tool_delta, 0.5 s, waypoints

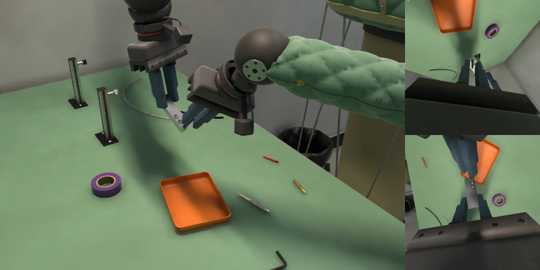R -71 367 731, 13 99 -9, -58 0 -81, 24. L -20 391 689, -54 75 39, -84 -49 -22, 13. Camera 563, 0 53 85, 100 1 0

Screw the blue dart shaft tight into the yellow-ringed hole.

R500500500500500500476 L500500500499500501487
